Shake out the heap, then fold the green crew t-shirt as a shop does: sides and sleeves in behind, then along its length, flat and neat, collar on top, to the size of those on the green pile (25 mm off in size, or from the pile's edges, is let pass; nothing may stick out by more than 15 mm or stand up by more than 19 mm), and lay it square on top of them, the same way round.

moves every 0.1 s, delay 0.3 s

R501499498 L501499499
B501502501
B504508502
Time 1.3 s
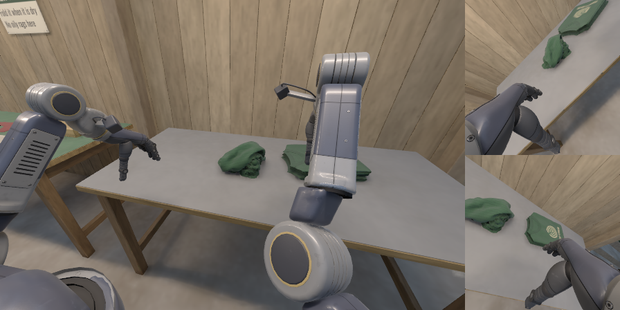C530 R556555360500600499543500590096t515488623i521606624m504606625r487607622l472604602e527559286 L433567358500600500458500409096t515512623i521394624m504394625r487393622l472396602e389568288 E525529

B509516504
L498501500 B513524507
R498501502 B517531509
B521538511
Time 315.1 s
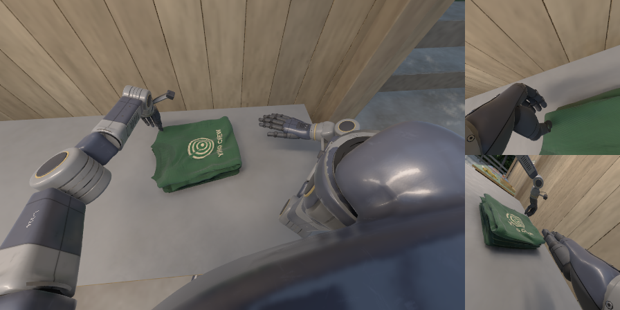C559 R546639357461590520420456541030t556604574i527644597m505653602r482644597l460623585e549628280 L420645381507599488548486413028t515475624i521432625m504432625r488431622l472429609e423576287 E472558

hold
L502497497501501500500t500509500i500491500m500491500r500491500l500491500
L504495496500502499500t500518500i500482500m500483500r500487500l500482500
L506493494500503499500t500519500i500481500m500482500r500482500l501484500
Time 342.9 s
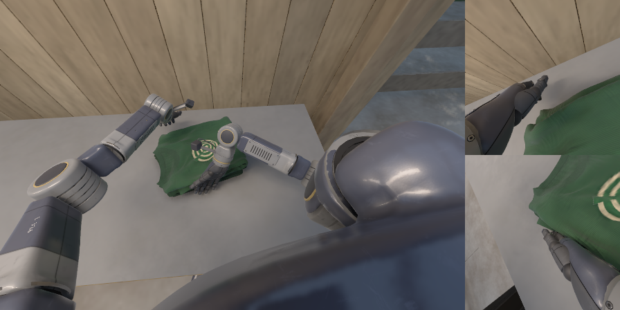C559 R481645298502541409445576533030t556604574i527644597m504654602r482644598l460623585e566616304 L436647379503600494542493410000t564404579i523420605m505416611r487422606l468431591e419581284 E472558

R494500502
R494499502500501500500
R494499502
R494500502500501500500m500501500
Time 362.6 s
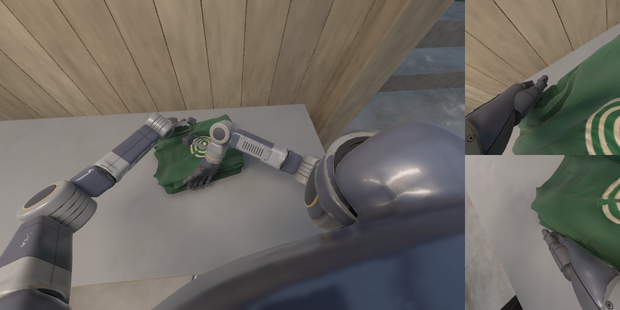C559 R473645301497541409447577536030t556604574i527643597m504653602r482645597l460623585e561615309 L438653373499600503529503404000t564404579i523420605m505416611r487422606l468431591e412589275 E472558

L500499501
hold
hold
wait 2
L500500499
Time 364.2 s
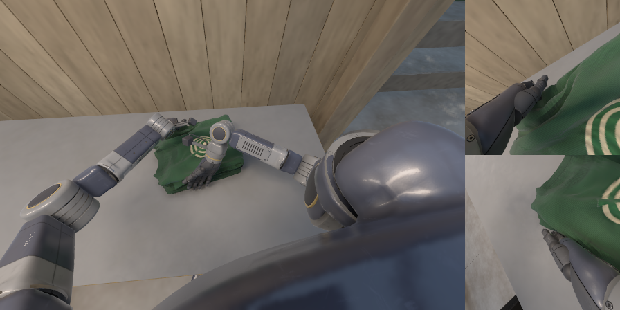C559 R473645301497541409447577536030t556604574i527643597m504653602r482645597l460623585e561615309 L438654373499600503529504404000t564404579i523420605m505416610r487422606l468431591e413590275 E472558

L501502493m500502501
L501503493
L501503493m500503501
L501503493
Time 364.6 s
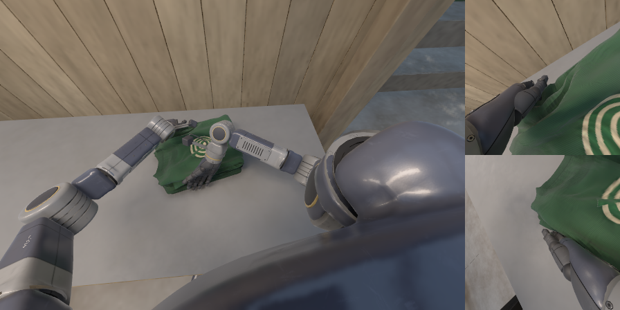C559 R473645301497541409447577536030t556604574i527643597m504653602r482645597l460623585e561615309 L439654372499600504529504404000t564404579i523420605m505414611r487422606l468431591e412590274 E472558

L501503493m500504501
L501503492
L502503492m500505501
L501504494
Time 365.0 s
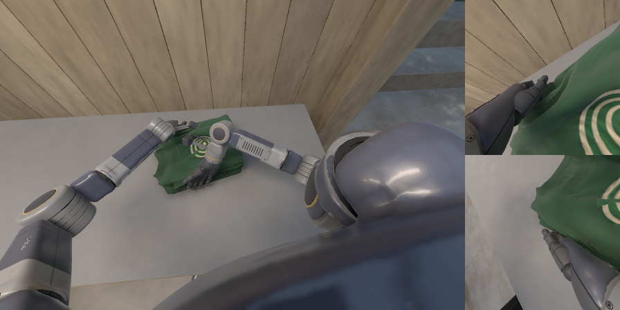C559 R473645301497541409447577536030t556604574i527643597m504653602r482645597l460623585e561615309 L439654370499600504529505404000t564404579i523420605m505414611r487422606l468431591e411591273 E472558

hold
hold
L501503496
hold
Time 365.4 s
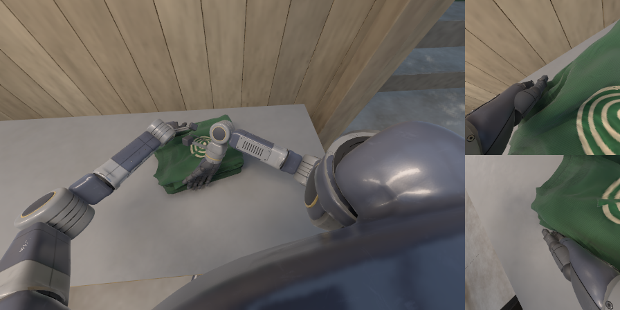C559 R473645301497541409447577536030t556604574i527643597m504653602r482645597l460623585e561615309 L439654369499600505529505404000t564404579i523420605m505416611r487422606l468431591e410592272 E472558

hold
L500500496
L500496496
L500492497498499500500
L499488499m500501500
L498488506m500499499
Rm501500500 L496490512m500498499
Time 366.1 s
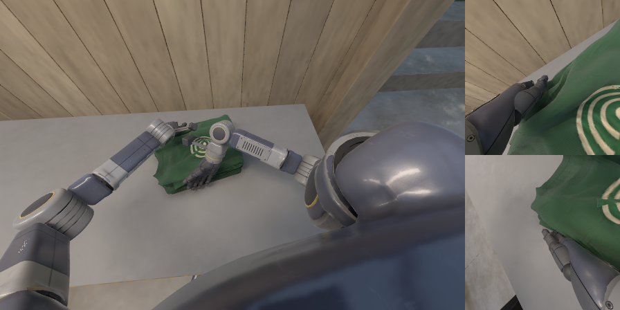C559 R473645301497541409447577536030t556604574i527643597m504653602r482645597l460623585e561615309 L440654368499600504529504404000t564404579i523420605m505418612r487422606l468431591e409592271 E472558

L495493516m500498500
L494493518m500498500
L495493516499498499500
L495493513498496499500
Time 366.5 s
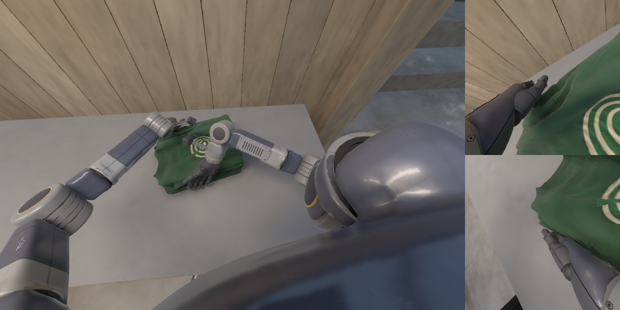C559 R473644301497541409447577536030t556604574i527643597m504653602r482645597l460623585e561615309 L439649370499600502530502404000t564404579i523420605m505418611r487422606l468431591e410589274 E472558

Rm499500500 L495493510498494499500
L495493509498494499500
L497493507498495499500
L498493505498495500500
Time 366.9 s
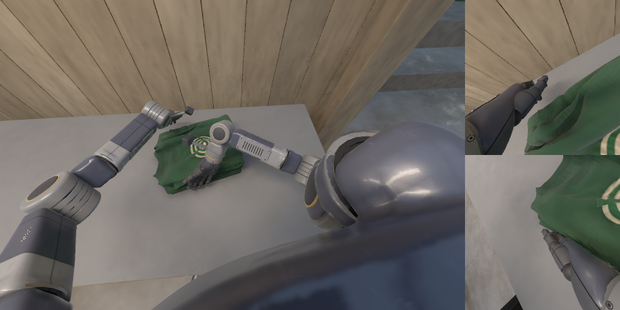C559 R473645301497541409447577536030t556604574i527643597m505653602r482645597l460623585e561615309 L436647378500600500532500405000t564404579i523420605m505416611r487422606l468431591e415585279 E472558

L498495502499496500500
L498497500499498500500
hold
L500498499500499500500
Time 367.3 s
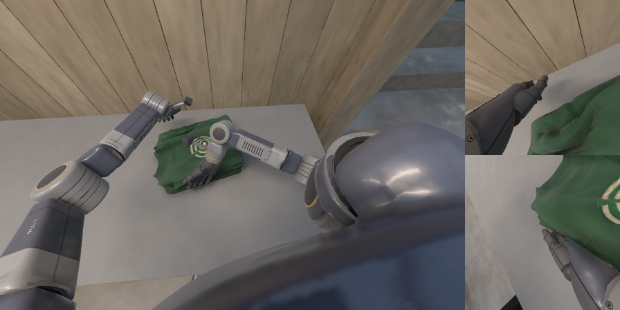C559 R473645301497541409447577536029t556604574i527643597m504653602r482645597l460623585e561615308 L435644381501600497540496408000t564404579i523420605m505416611r487422606l468431591e420582284 E472558

hold
hold
hold
hold
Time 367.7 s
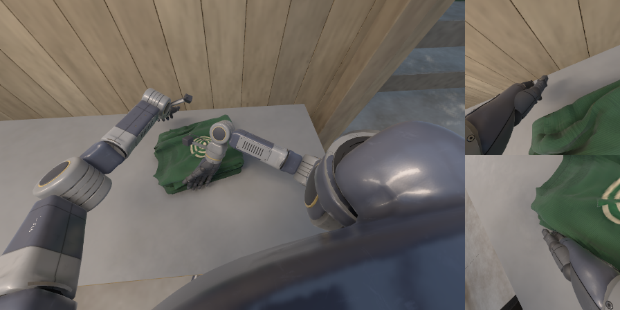C559 R473645301497541409447577536029t556604574i527643597m504653602r482645597l460623585e561615309 L434643382502600496542495410000t564404579i523420605m505416611r487422606l468431591e422581284 E472558

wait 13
L499496496501501500500
L497493493501502500500
L496490489501502500500e484498493
L497487487501503500500
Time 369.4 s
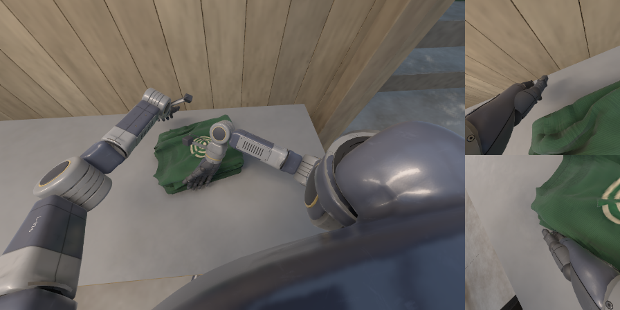C559 R473645301497541409447577536029t556604574i527643597m504653602r482645597l460623585e561615308 L434643382502600496542496410000t564404579i523420605m505416611r487422606l468431591e421581284 E472558

L498486486501503500500
L499488484501503500500
L501490484501503500500
L502491484501503501500
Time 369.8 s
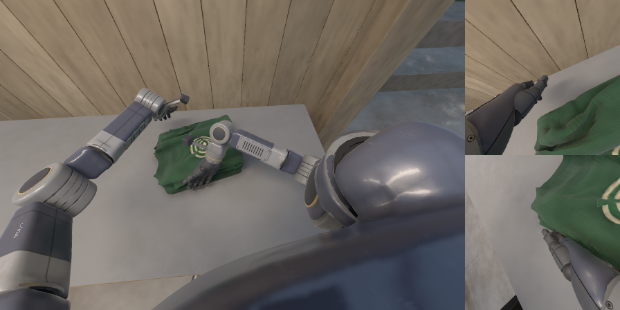C559 R474645301497541409447577536029t556604574i527643597m504653602r482645597l460623585e562615308 L433639378501600498539497408000t564404579i523420605m505416611r487422606l468431591e415581281 E472558

L502493487501503501500
L502496490501502500500
L502498494
L501499497
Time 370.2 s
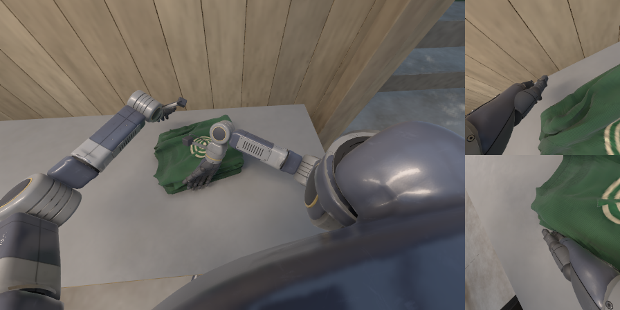C559 R473645301497541409447577536029t556604574i527643597m504653602r482645597l460623585e562615308 L433634371500600500534500406000t564404579i523420605m505416611r487422606l468431591e407582276 E472558

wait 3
Lt507509506i499497506m500499501
Lt512537525i499489516m500496505r500496504l501498503
Lt495568540i498480518m499487511r501487511l502490511
Lt457587538i498483512m499485511r501479514l503474513
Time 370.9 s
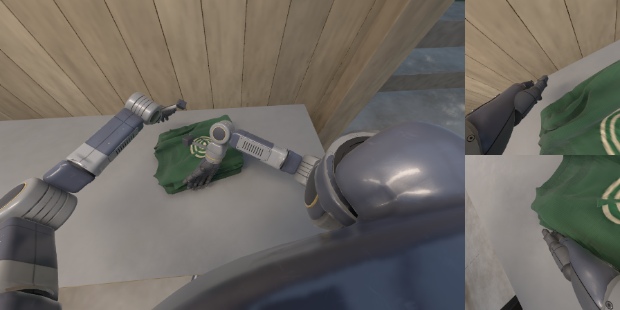C559 R473645301497541409447577536029t556604574i527643597m504653602r482645597l460623585e561615309 L434634370500600500533500406000t564404579i523420605m505416611r487422606l468431591e405583274 E472558

Lt443570520i499488503m499485508r501481510l503469506
Lt461539504m500492503r500486504l502478499
Lt484519496m500495501l501492498
Lt491508498l501498499
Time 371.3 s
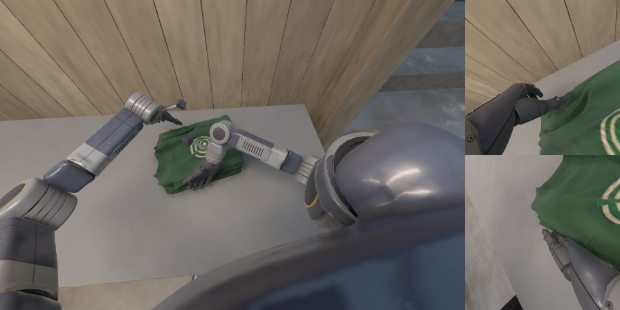C559 R473645301497541409447577536029t556604574i527643597m504653602r482645597l460623585e561615309 L434634370500600500533500406054t561470620i522399625m504403622r487407618l470417603e405583274 E472558

Lm500499500
hold
hold
Lt500493502i500502501m500503500r500503500l500502501
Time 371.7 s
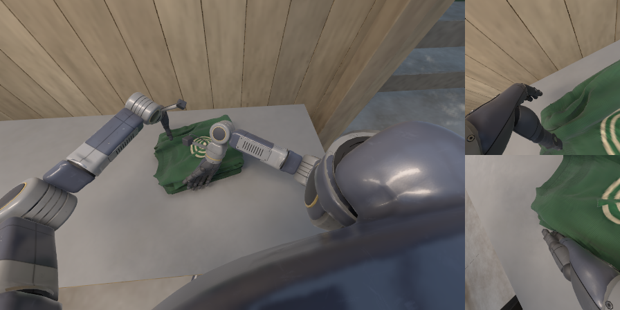C559 R473645301497541409447577536029t556604574i527643597m504653602r482645597l460623585e561615308 L434634370500600500533500406096t519511623i521396625m504394625r487393622l472396602e405583274 E472558

Lt500484502i500511501m500511500r500511500l500508504
Lt500485501i500512500m500512500r500511500l500508504
Lt500490499i500510499m500512500r500511500
Lt500492499i500510499m500512500r500511500l500506503
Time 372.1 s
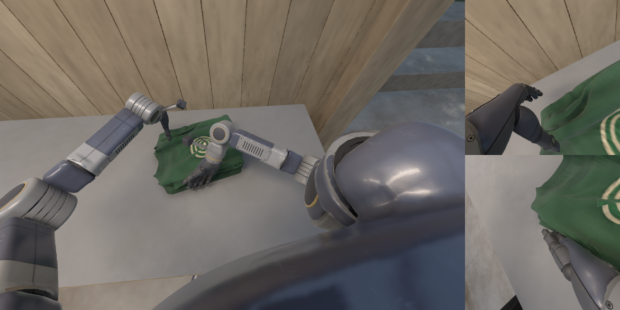C559 R473645301497541409447577536029t556604574i527643597m504653602r482645597l460623585e561615308 L434634370500600500533500406096t515509624i521397625m504396625r487396622l472397603e405583274 E472558

Lt500488500i500513500m500512500r500511500l500513503
Lt500486500i500513500m500512500r500511500l501519502
Lt500488500i500513500m500512500r500512500
Lt500491500i500505500m500511500r500512500l500510500
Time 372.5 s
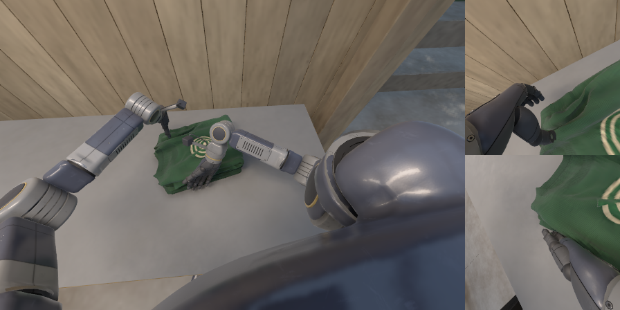C559 R473645301497541409447577536029t556604574i527643597m504653602r482645597l460623585e561615308 L434634370500600500533500406064t515493624i521414625m504413625r487411622l472406607e405583274 E472558

Lt500499500i500504500m500505500r500505500
Lt500498500i500503500m500504500r500505500
Lt500496499
Lt500499500i500501500
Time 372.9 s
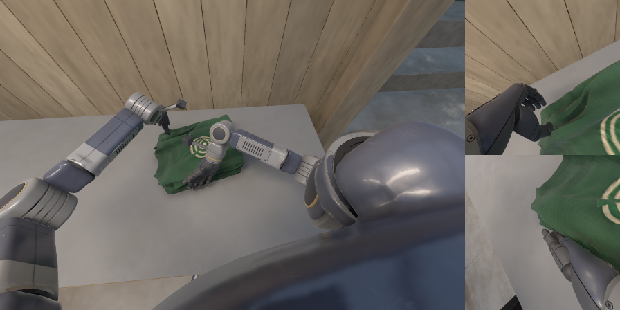C559 R473645301497541409447577536029t556604574i527643597m504653602r482645597l460623585e561615309 L434634370500600500533500406036t515478624i521427625m504427625r487426622l473425609e405583274 E472558

Lt500494499i500503499m500502499
Lt501485497i500508499m500505499
L500500499t500501500i500499500m500499500
L500501499m500498501
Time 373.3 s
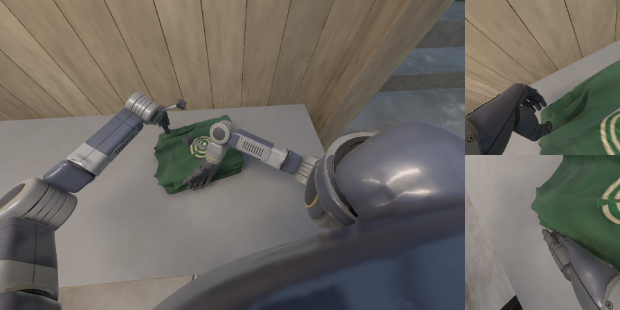C559 R473645301497541409447577536029t556604574i527643597m504653602r482645597l460623585e561615309 L434634370500600500533500406032t515477624i521430625m504430625r487429622l472427609e405583274 E472558

hold
L500501498
L500501498
L500501499
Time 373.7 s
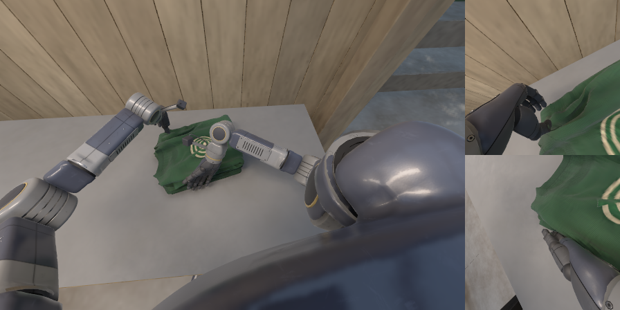C559 R473645301497541409447577536029t556604574i527643597m504653602r482645597l460623585e561615308 L434634370500600500533500406030t515475624i521430625m504430625r487429622l472427609e406583274 E472558

L501501499
L501502498
hold
L500501498
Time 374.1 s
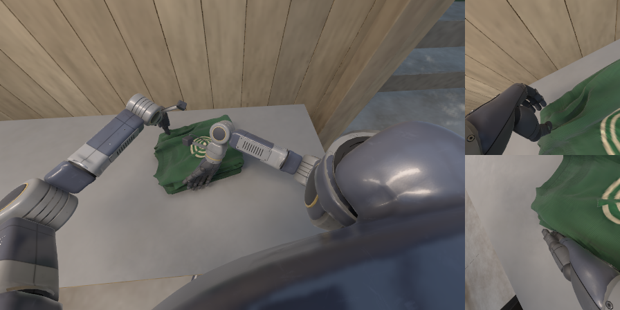C559 R473645301497541409447577536029t556604574i527643597m504653602r482645597l460623585e562615309 L434635370500600500533500406032t515477624i521429625m504430626r487429622l472427609e406583274 E472558

L500501499
L500501499
L500501498
L501502498
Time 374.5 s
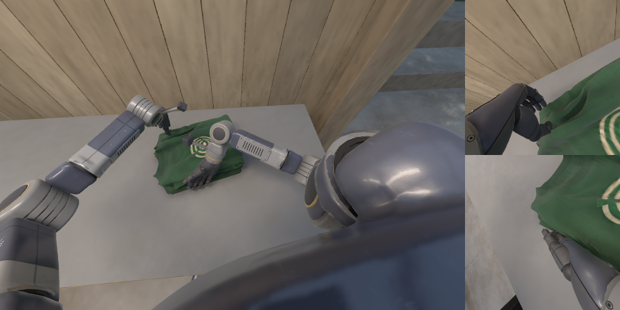C559 R473645301497541409447577536029t556604574i527643597m504653602r482645597l460623585e561615309 L434636369500600500533500406032t515477624i521429625m504430626r487429622l472427609e406584274 E472558

hold
L500501499
L500501499
L500502498
